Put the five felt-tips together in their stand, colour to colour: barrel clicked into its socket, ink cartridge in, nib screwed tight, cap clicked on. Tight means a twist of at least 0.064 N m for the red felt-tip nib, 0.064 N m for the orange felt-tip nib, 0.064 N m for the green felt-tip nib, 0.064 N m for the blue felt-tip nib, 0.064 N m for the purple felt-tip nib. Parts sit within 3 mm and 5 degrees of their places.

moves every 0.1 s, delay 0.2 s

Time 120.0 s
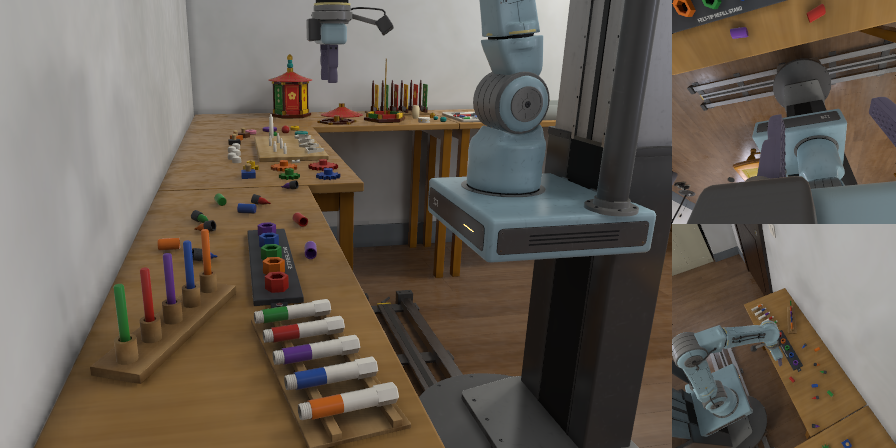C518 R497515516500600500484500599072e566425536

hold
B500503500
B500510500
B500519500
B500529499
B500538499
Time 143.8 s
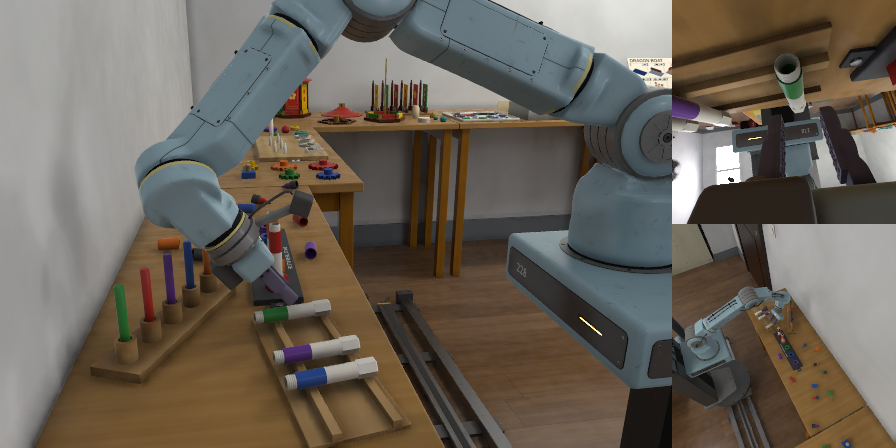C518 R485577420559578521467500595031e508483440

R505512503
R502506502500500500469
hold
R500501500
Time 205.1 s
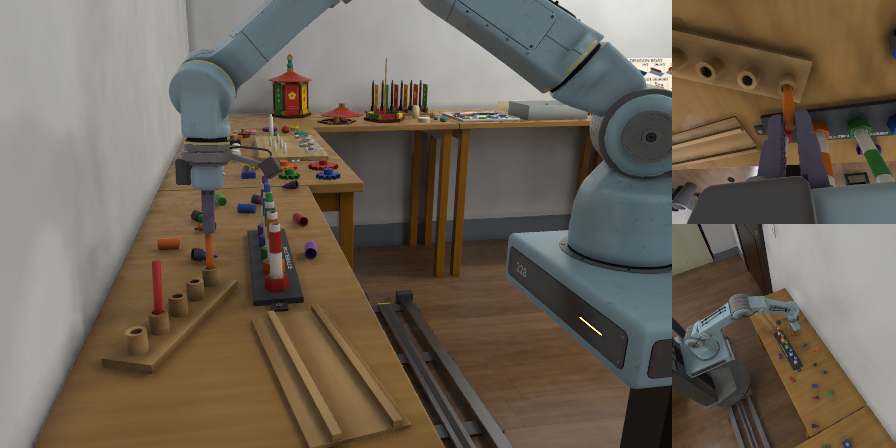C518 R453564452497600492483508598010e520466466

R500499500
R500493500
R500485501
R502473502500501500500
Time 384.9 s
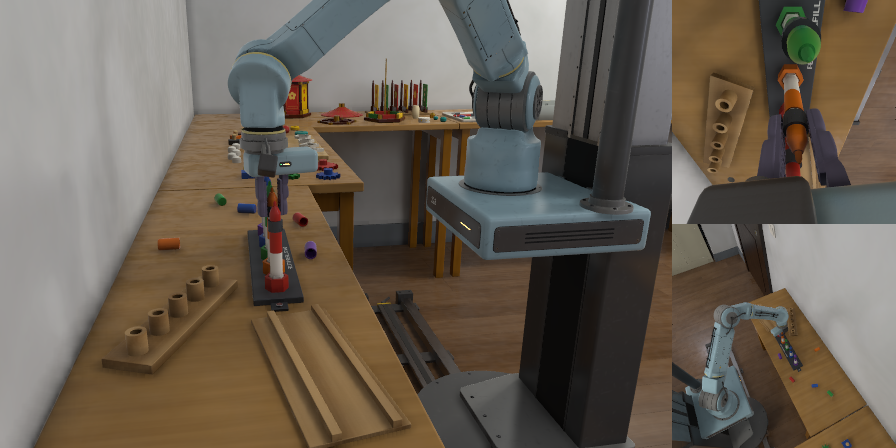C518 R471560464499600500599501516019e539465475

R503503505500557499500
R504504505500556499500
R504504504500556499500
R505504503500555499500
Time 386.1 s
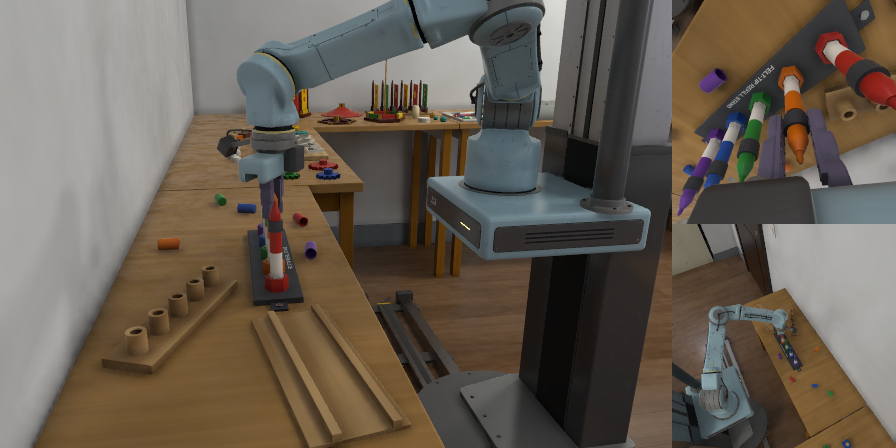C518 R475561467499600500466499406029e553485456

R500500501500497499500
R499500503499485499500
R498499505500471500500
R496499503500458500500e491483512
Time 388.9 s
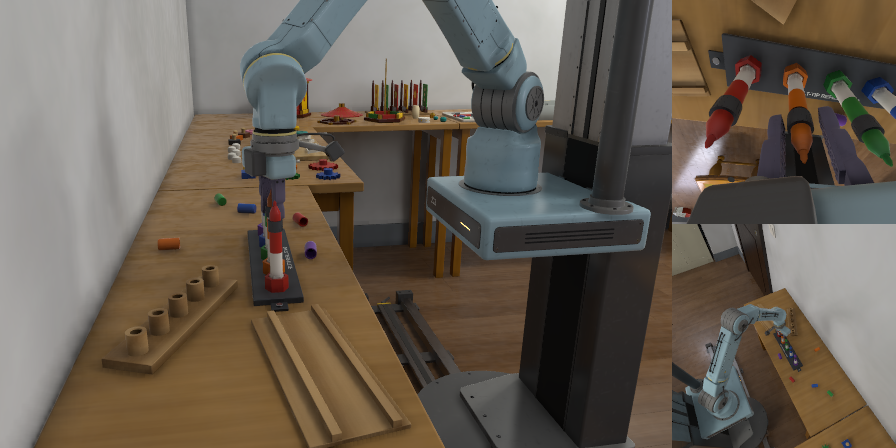C518 R476561462500600500431500572030e528456495

R502500506500443500500
R501500507500443500500
R499499508500444500500
R497500507500444500500
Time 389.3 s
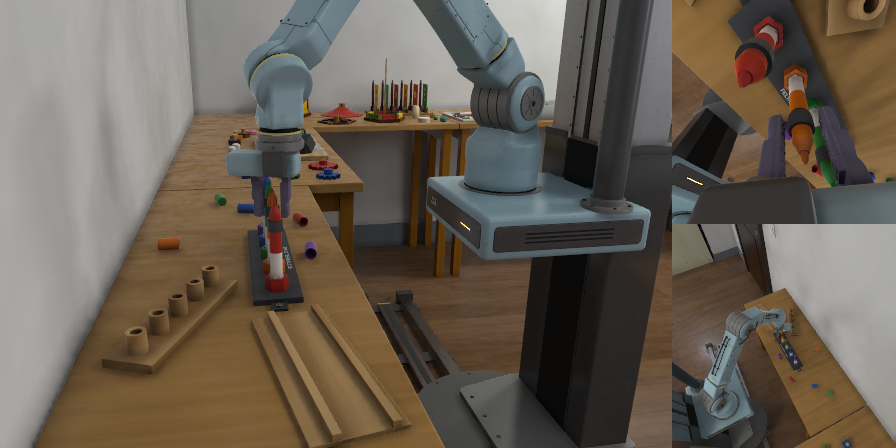C518 R477561465500600500400500495030e523455504

R497500506500446500500
R496500503500458500500
R495500499500472500470
R497500498500486500500
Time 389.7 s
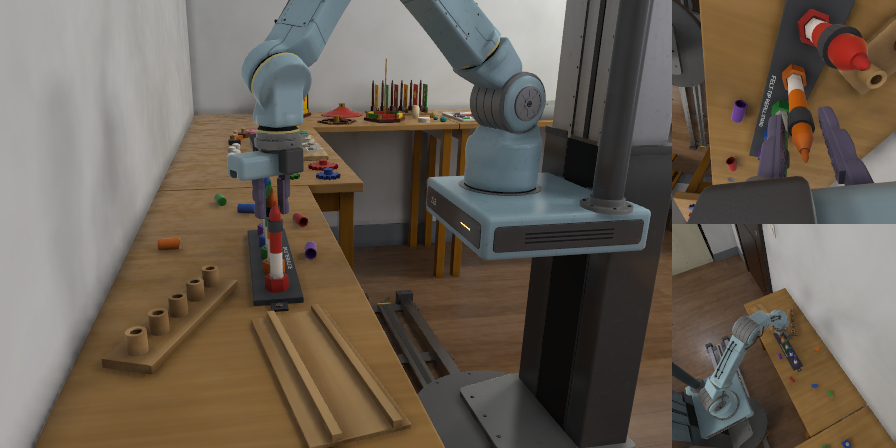C518 R476561467500600500428500431030e518455510

hold
hold
hold
hold
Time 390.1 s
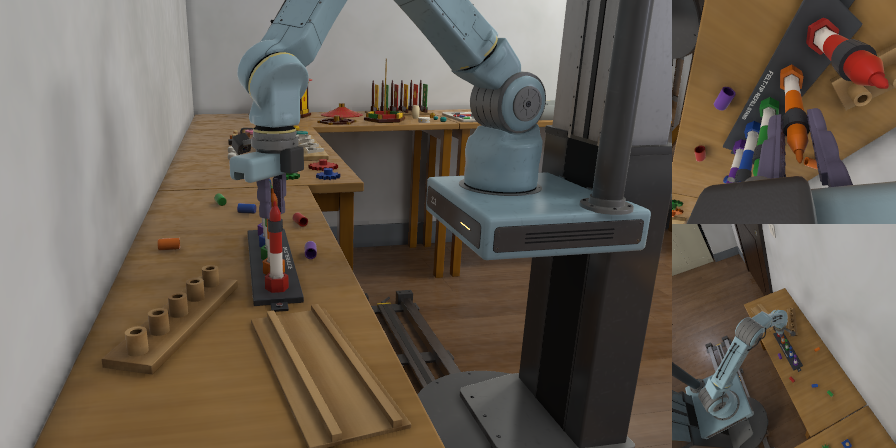C518 R475561466500600500442500419020e516457513

hold
hold
R501501499500513500500
R502501498500528500500
R502501497500543500500
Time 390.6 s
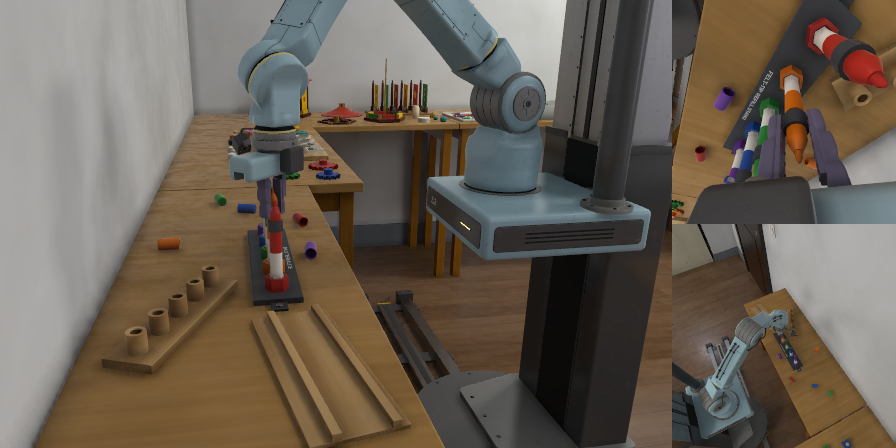C518 R475561466500600500440500420020e516457513

R502501496500553500500
R502502495500557500500
R501502495500557500500
R500502495500559499500e514501477
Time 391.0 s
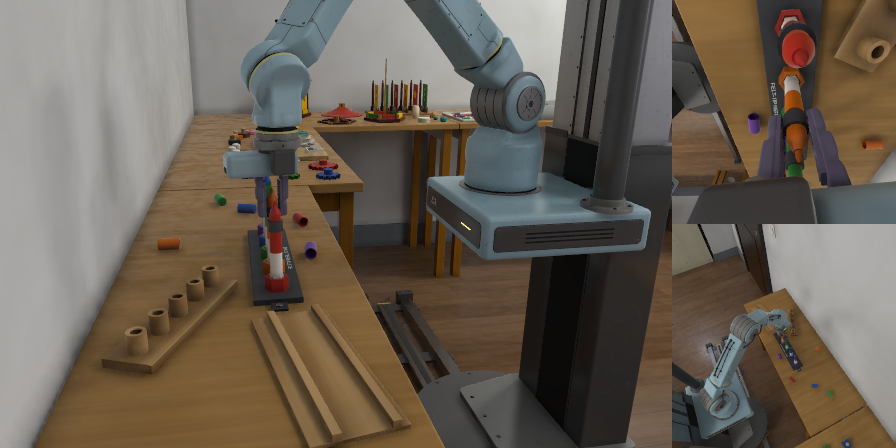C518 R476561465499600500403499477020e520456507

R499502495500559499500
R498502496500557499500
R498502496500557499500
R497502497500559499500
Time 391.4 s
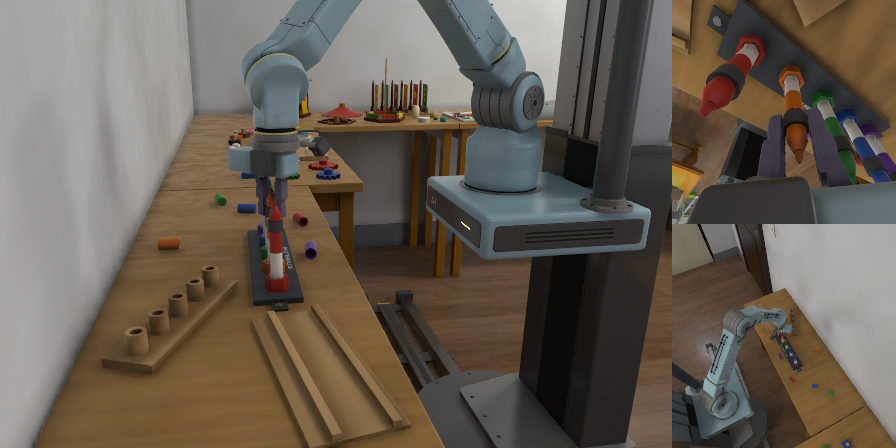C518 R475561463499600500427499568020e527456496

R497502498500558499500
R496502499500558499500
R496502500500558499500
R497503501500559499500
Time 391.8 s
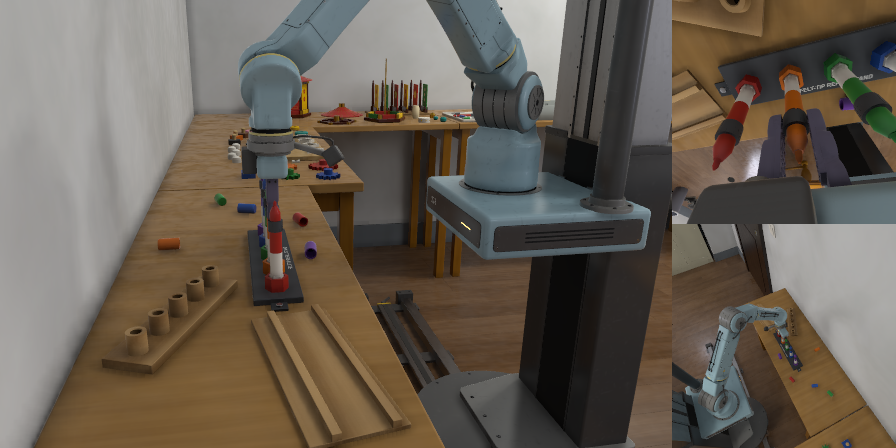C518 R474561462499600500495500600020e531458490

R497503502500557499500
R498503503500559499500
R498503504500558499500e512513479
R500503504500558500500
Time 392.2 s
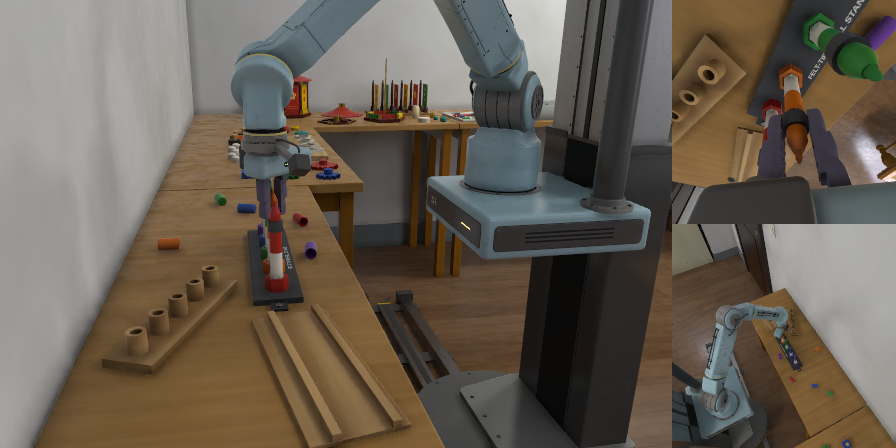C518 R472561463499600500574500567020e535461482

R501503504500558500500
R502503505500559499500
R503504505500559499500
R504504504500558499500
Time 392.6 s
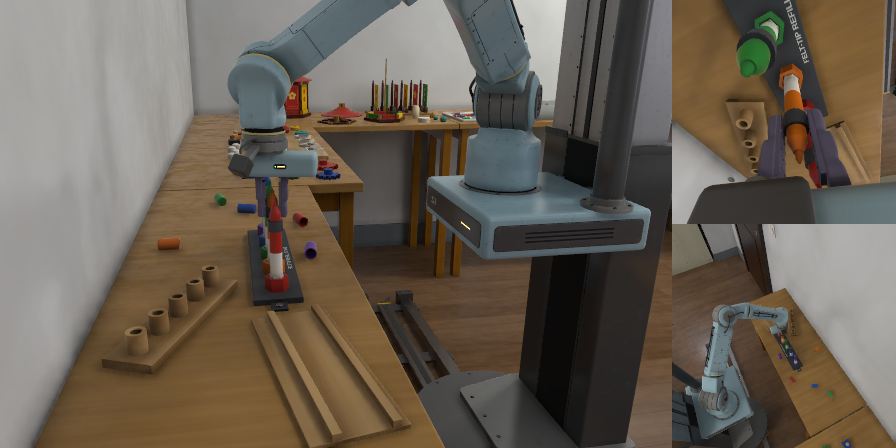C518 R471561465499600500597501475020e542468472

R505504503500558499500
R505504503500559499500
R506504502500558499500
R506504501500558499500
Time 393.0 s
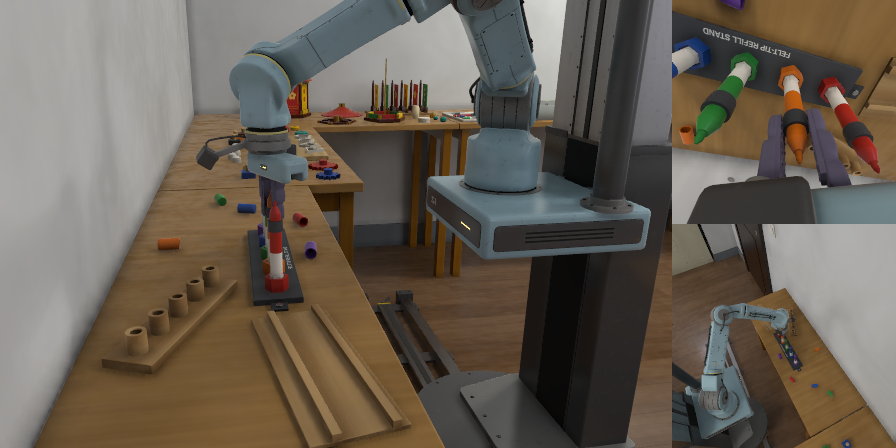C518 R472561467499600500552501415020e546473466

R506504500501554499500
R505504499501540499500e510524485
R503504499501522499510e507521488
R502504500500510499500e503514493
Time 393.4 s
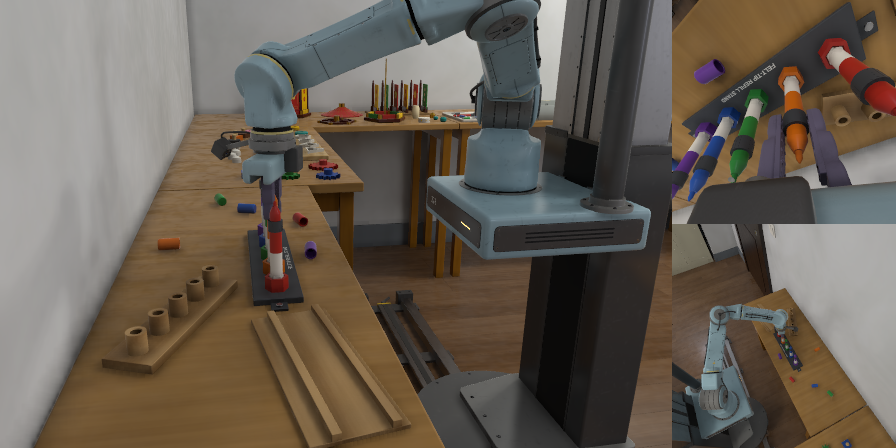C518 R474561467499600500472500404020e551483458

hold
R500500501500500500500
R500500501501497500500
R499500502500485500500
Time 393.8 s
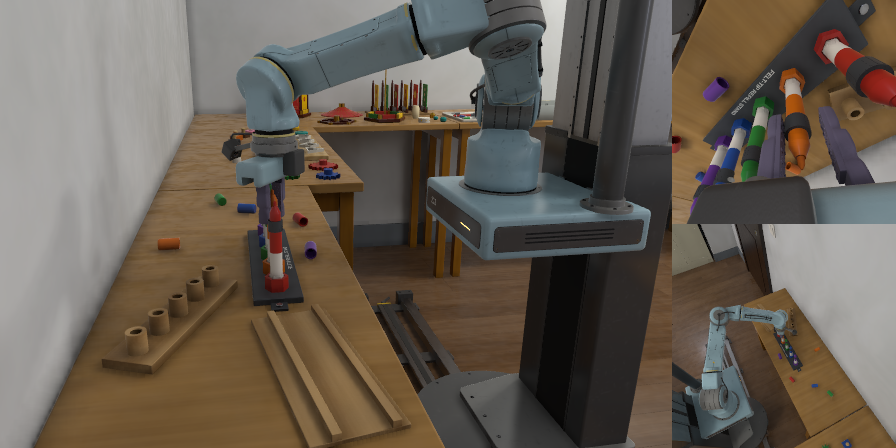C518 R475562467500600500459499409030e553489455

R498499504500471500500
R496499503500458500500
R494500500500449500500
R493500499499445500500
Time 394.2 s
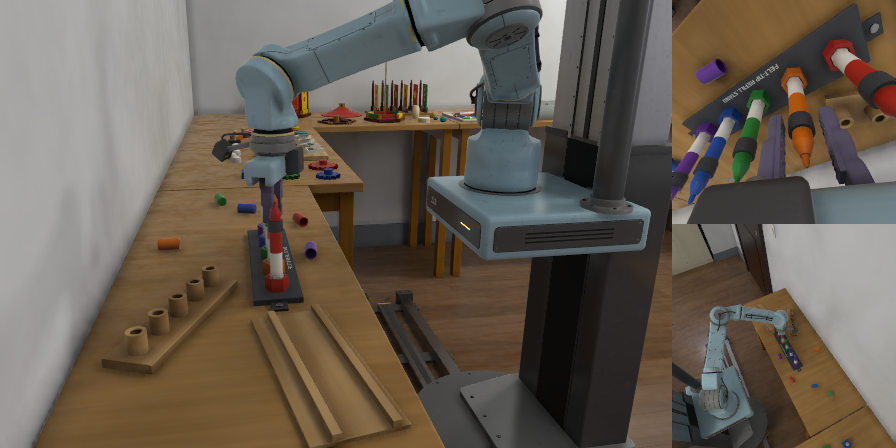C518 R474562468500600500489500401030e552485457

R494499498499444500500
R494499495500443500500
R495499494500444500500
R497500494500443500500
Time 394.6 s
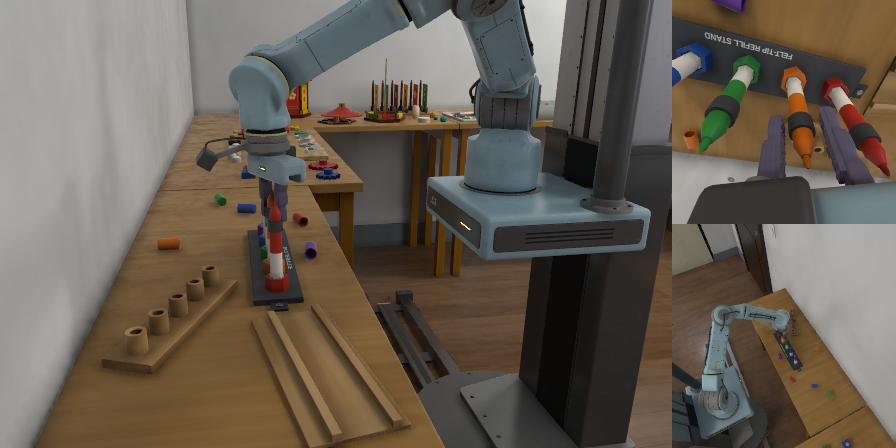C518 R471561467499600500566500425030e546475464

R498499494500444500500
R500500493500444500500
R501500493500445500500
R502499493500444500500
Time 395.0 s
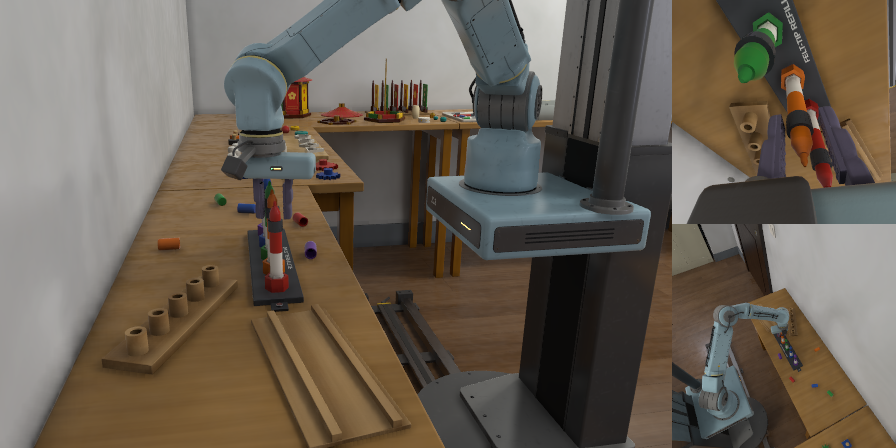C518 R470562464499600500599501512030e539467474

R503499494500445500500e492491514
R505500496500444500500
R507500497500444500500
R506500498500443500500
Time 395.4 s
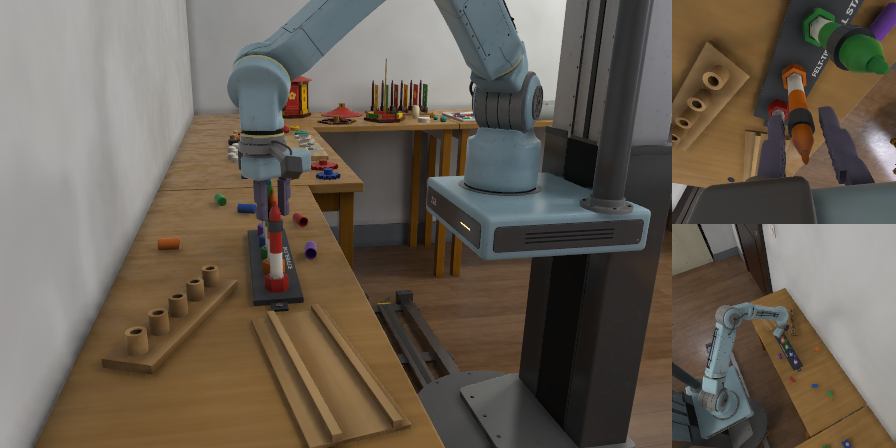C518 R471561462499600500565500576030e536463480

R507500499500443500500
R507500500500444500500
R507499502500444500500
R506500503500443500500
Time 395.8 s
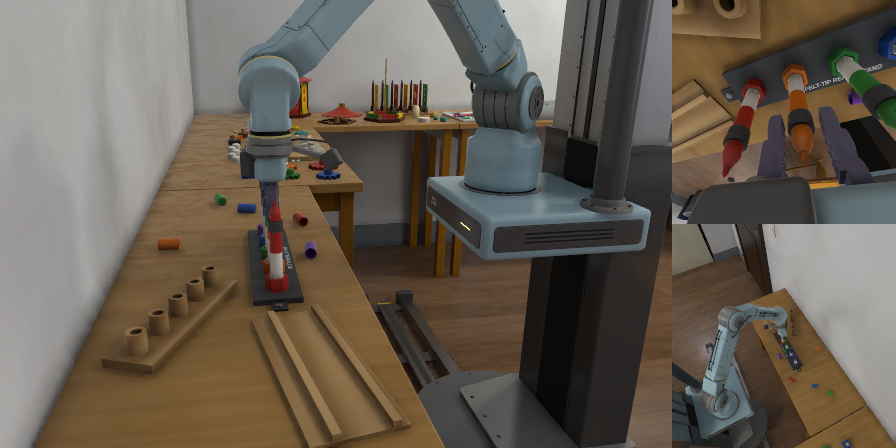C518 R475562461500600500475500597030e531458490

R505500505500444500500
R504500506500444500500
R502499507500444500500
R501500507500444500500
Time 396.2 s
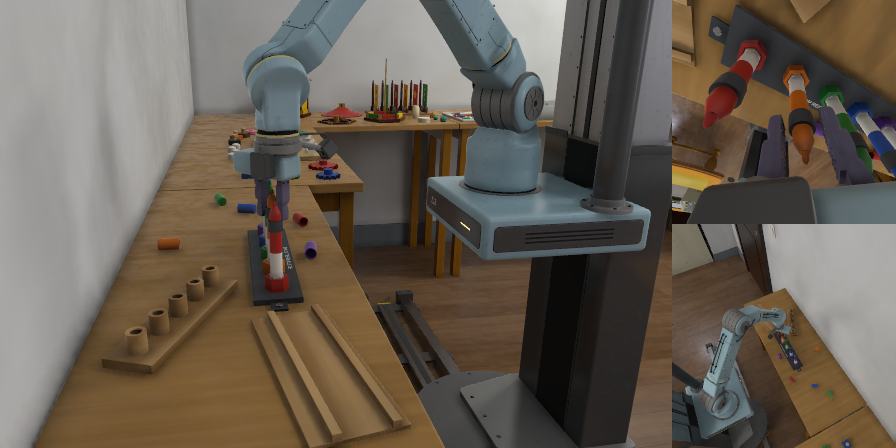C518 R477562463500600500416500554030e527456496

R500500507500444501500
R498500507500444501500e490499517
R497500506500446500500
R496500503500458500500
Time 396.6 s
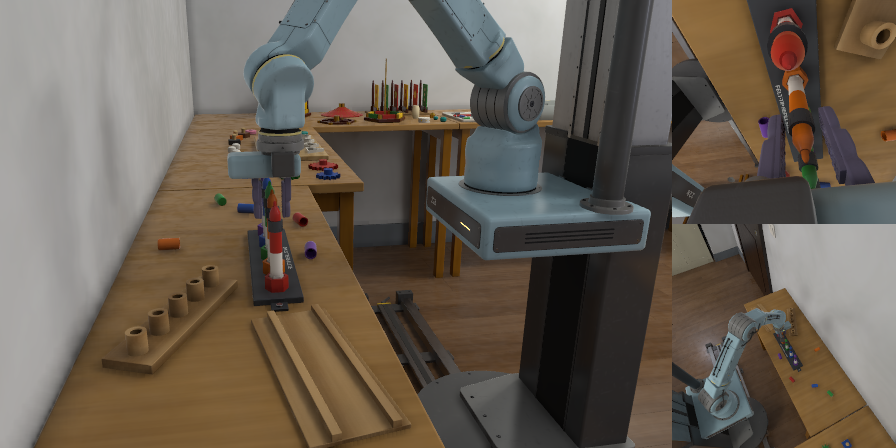C518 R477561465499600500404499472030e522455505

R495500500500472500470
R497500499500486500500
hold
hold
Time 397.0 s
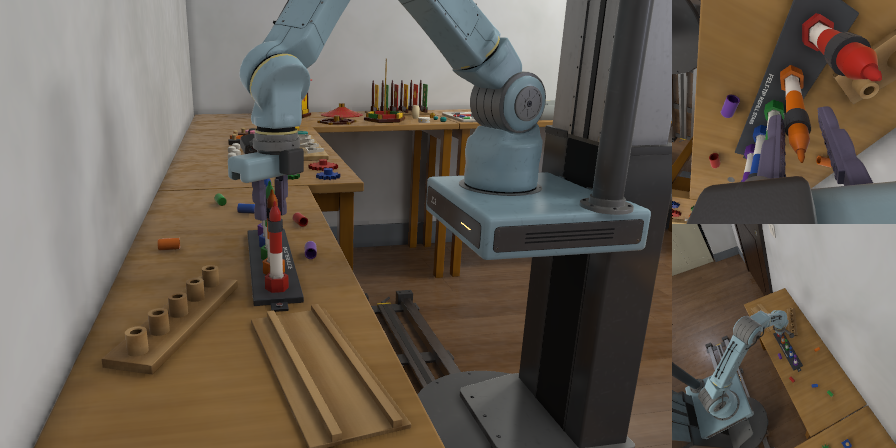C518 R476562466500600500434500425026e518456510

hold
hold
hold
hold
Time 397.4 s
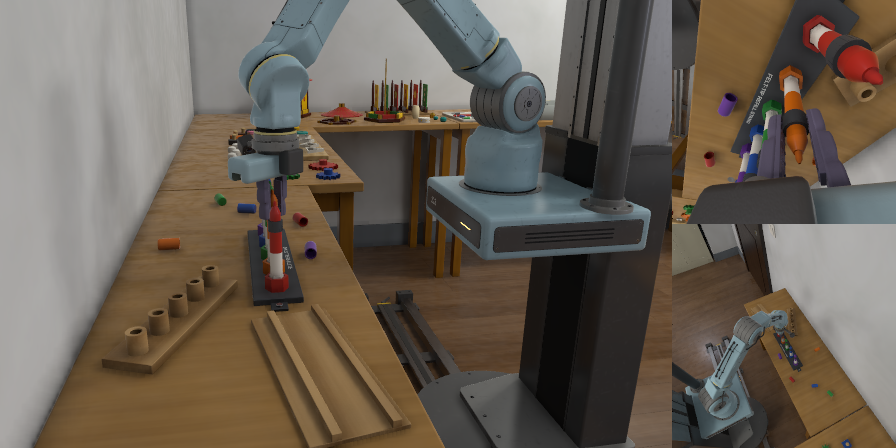C518 R475562466500600500434499424019e517456511

R501500499500513500500
R501501498500527500500
R502501497500540500500
R502501496500550500500
R502501495500554499500
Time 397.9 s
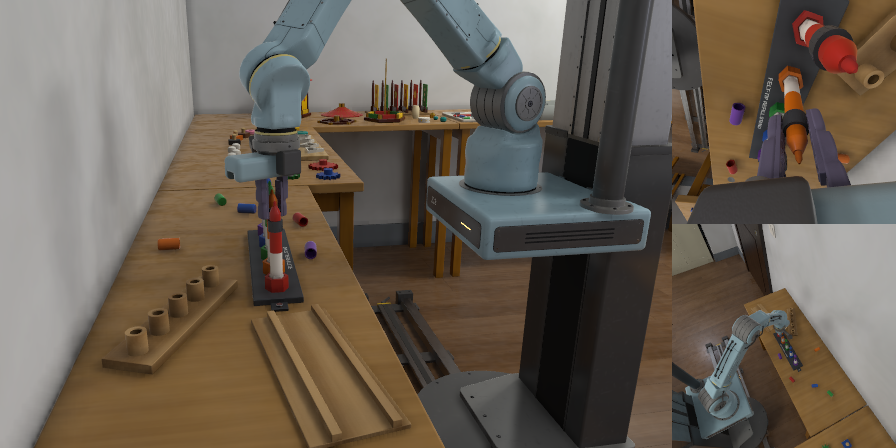C518 R476562466499600500416499445019e519456509

R501501495500555499500
R500501495501555499500
R499501495501555499500
R498501496500556499500e513504478
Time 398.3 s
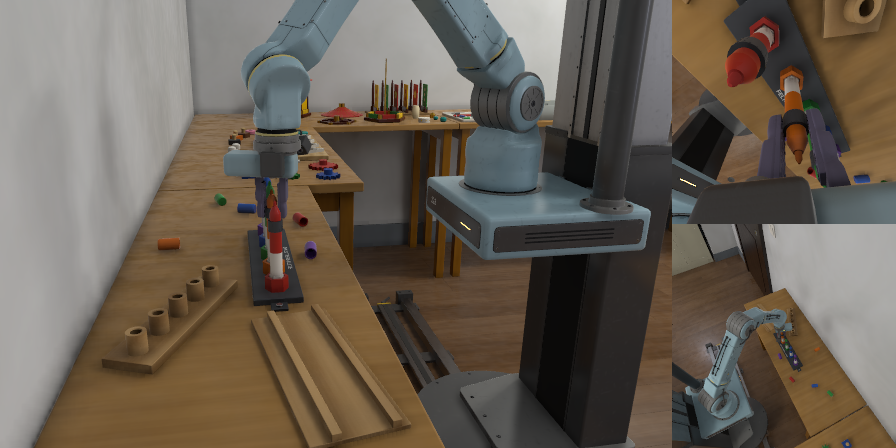C518 R476562464499600500403499523019e524455502

R498501497500554499500
R497502497500555499500
R497502498500556499500
R497502499500556499500
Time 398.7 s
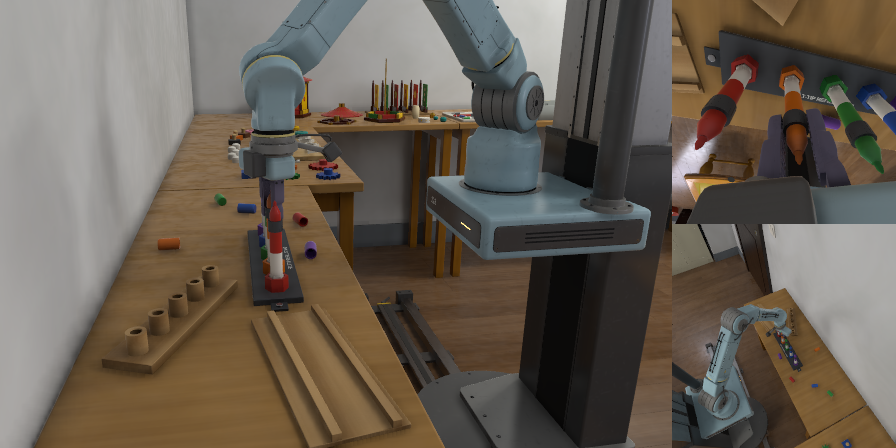C518 R474562462499600500461500592019e530458491

R497502500500556499500
R497502501500555499500
R497502502500555499500
R498502503500555499500
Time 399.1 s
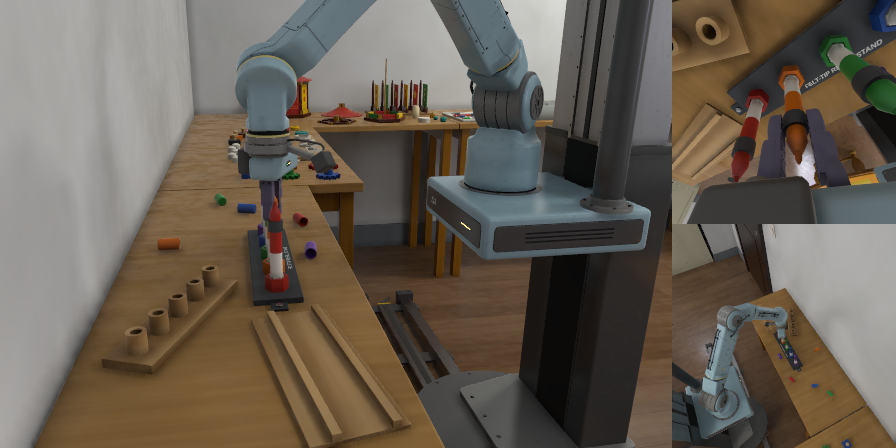C518 R473561462499600500534500594019e533460485

R498502503500555499500
R499503504500554499500e511514480
R500503504500554499500
R501503505500555499500
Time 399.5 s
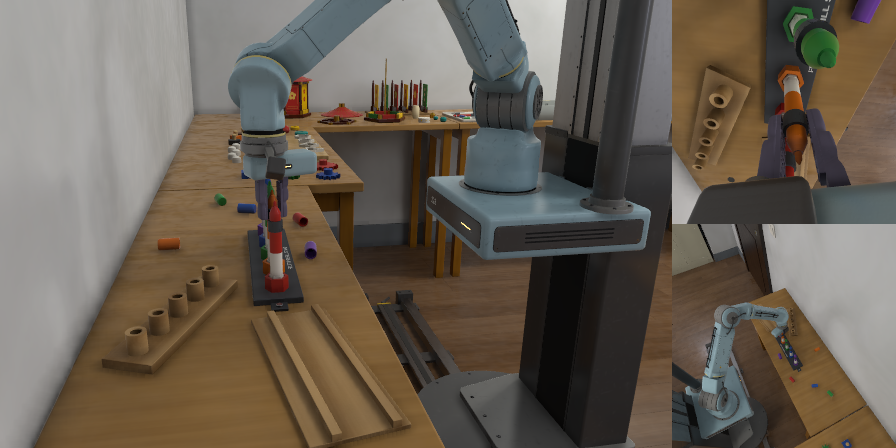C518 R471561464499600500592501538019e538464478

R502503505500555499500
R504503505500555499500
R504503504500555499500
R505503503500551499500
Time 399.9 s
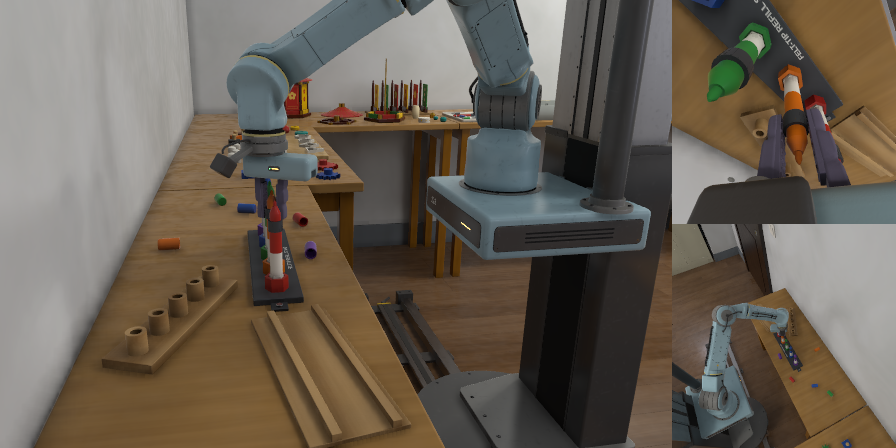C518 R471561466499600500591501458019e543470470

R505503502500546499500
R505503502500538499500
R504503501500532499500
R504503501500526499500
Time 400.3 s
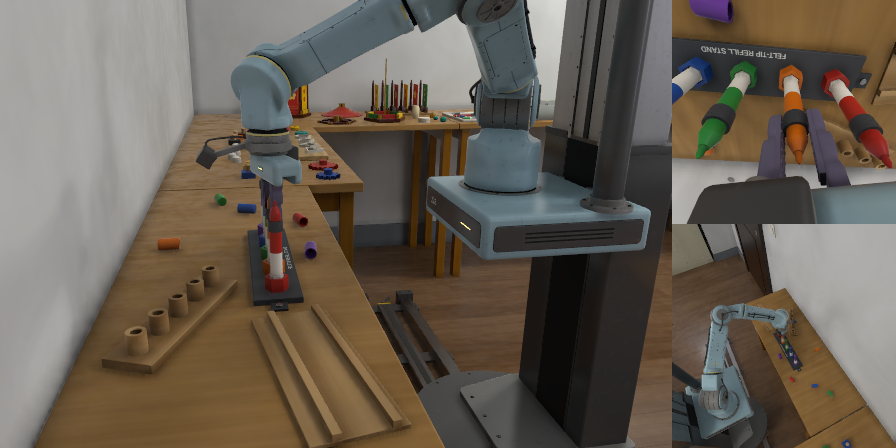C518 R472561467499600500539501408019e548477462

R503503501500520499500
R503503501500515499500
R502503500500510499500
R502503500500505499500
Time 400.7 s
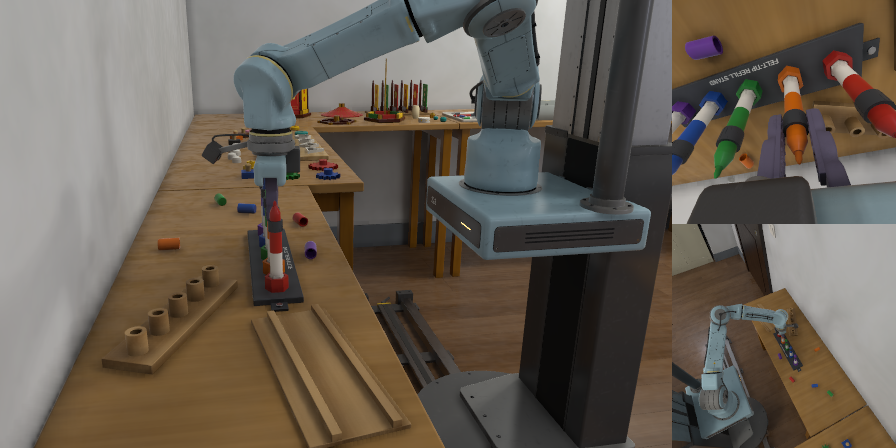C518 R473561467498600500504500400019e550482459

hold
hold
R500502501500496498500
R499502502500492498500
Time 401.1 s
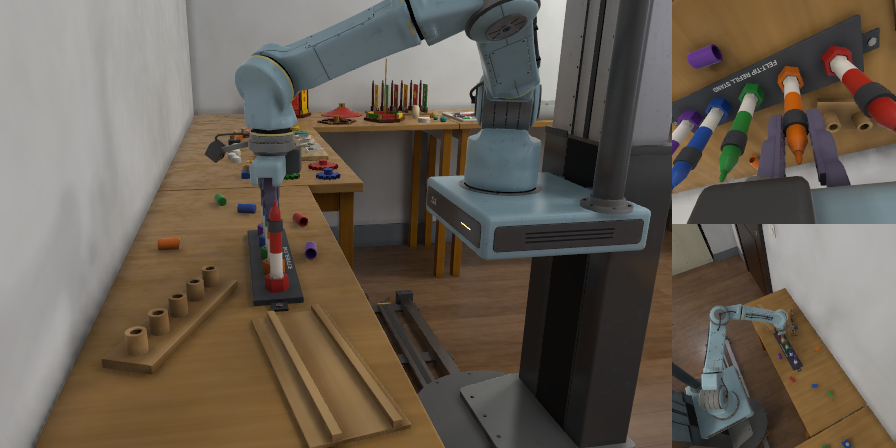C518 R473561467498600500497500400019e551483458

hold
R500501501500497500513
hold
hold
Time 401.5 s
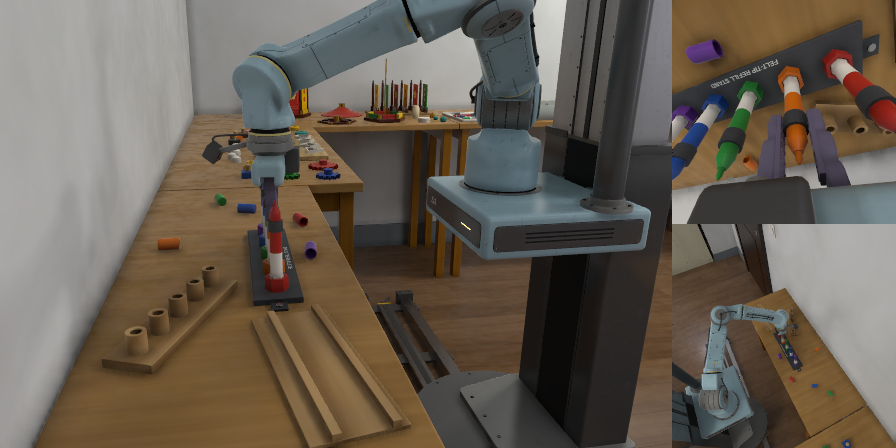C518 R473561467499600500503500400019e550482459

R500501501
R500499501
R500493502
R500485504
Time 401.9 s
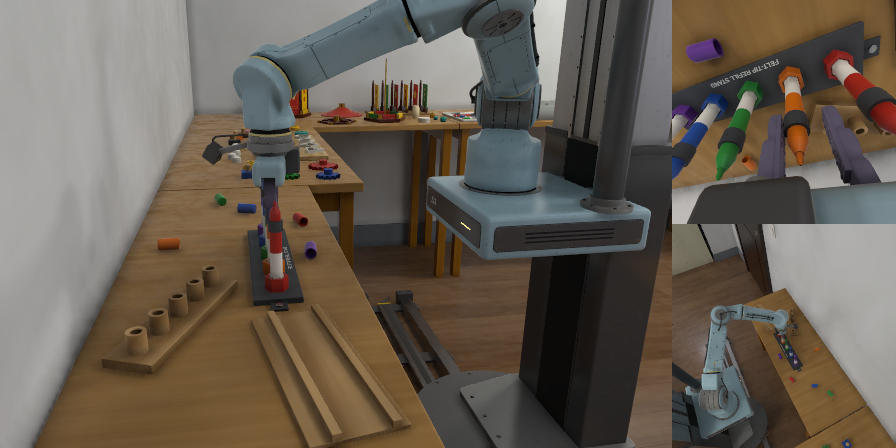C518 R473562467499600500504500400033e550482459

R500476504500499500500
R501469504500496502500
R504472511499488506500e515477509
R506478519498480510500
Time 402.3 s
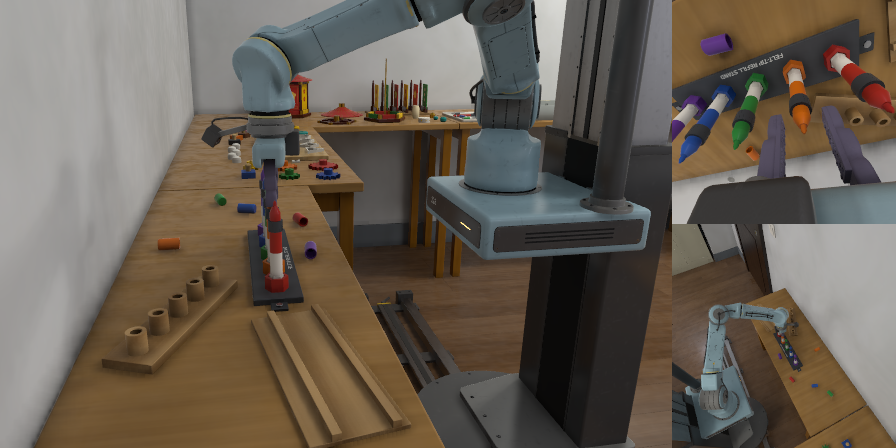C518 R473554469499600500505500400033e551477461

R508486526496474513500
R510491531494470514500
R510497530494471513500
R509504526493474511500
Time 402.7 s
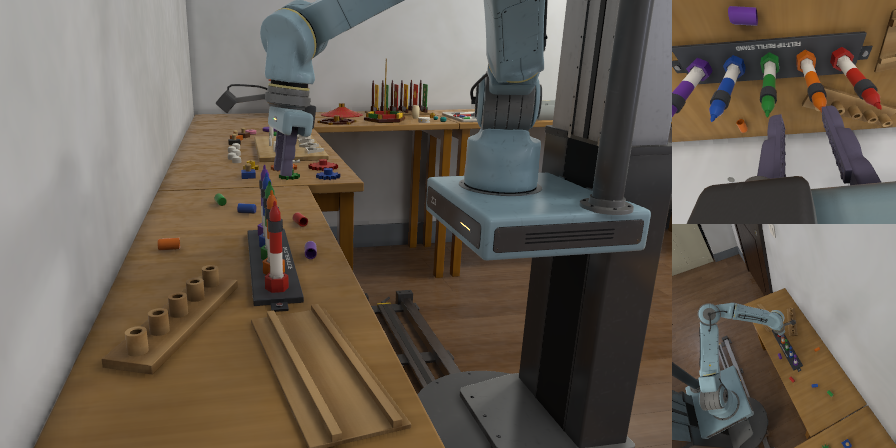C518 R476545478484598493537499407033e558465467

R508508522492476510500e480463554
R506510518492478509500e474469555
R505513513493480507500e471483543
R504517508493481505500e469494534
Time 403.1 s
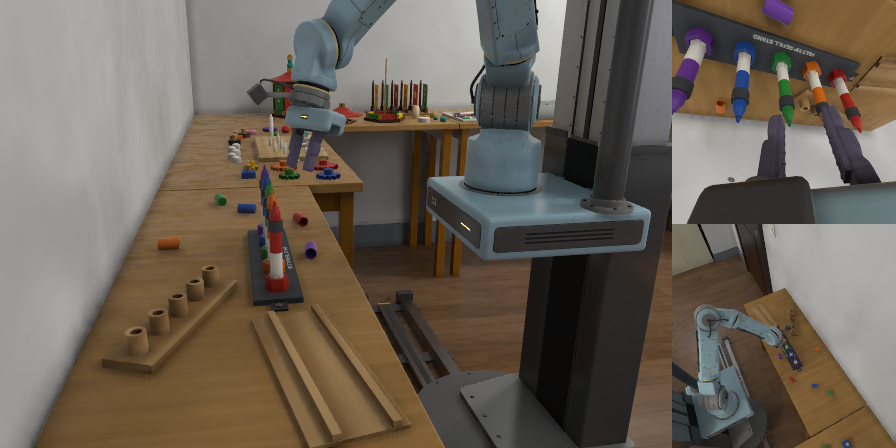C518 R480547489474593474569500428033e555447487

R503517508493482505500e469499529
R503518508491481505500e466506523
R503522505489479505500e460515516
R502526503489477504500
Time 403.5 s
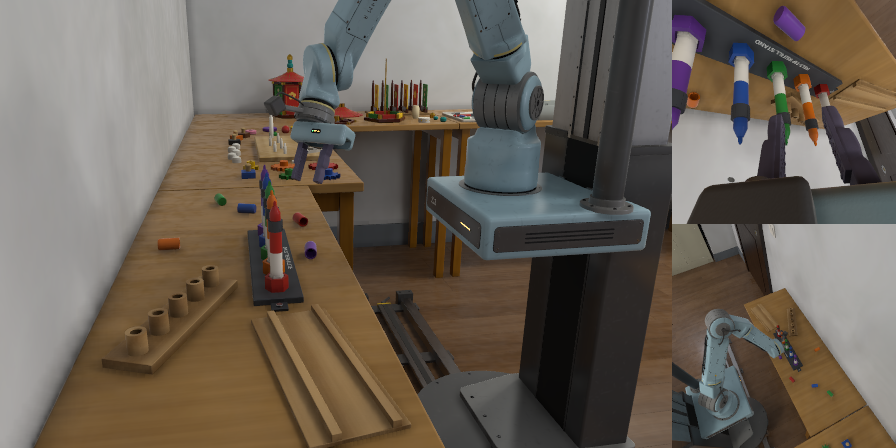C518 R482554493476587458587500450033e542443503

R502529502489476504500
R502533501487474503500
R502532500488477502500
R501525500492485501500e467527517
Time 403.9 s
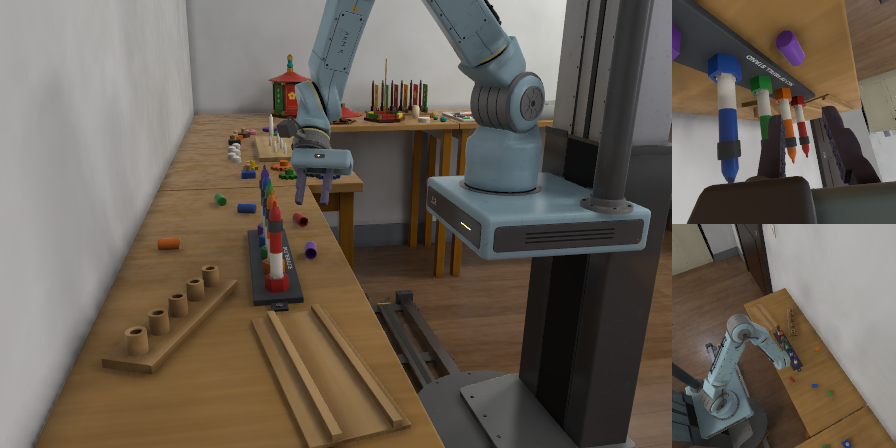C518 R483566494489577438598500482033e524451509

R501515499497494500500e483515509
R500508500e493507503
hold
hold
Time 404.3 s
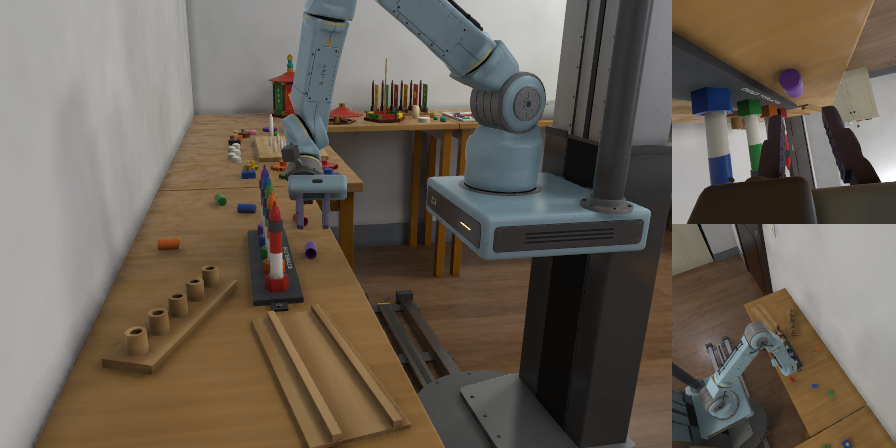C518 R484576494501571429600500501033e509463515

R500508497500499500500
R501517493500498500500
R501520492500498500500
R501516493500498500500
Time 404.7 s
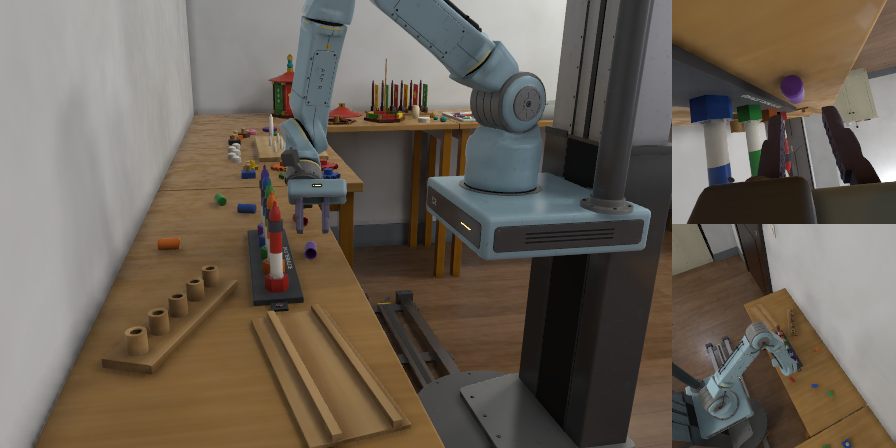C518 R484580493502571429600500502033e507467514

R500511495
R500506497500500500467
hold
hold
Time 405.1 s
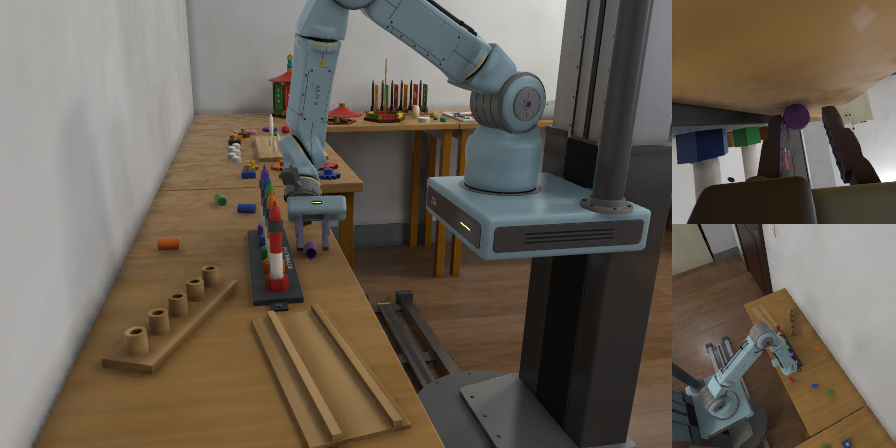C518 R484585490503571429600500504033e504471513

hold
hold
hold
R500499500
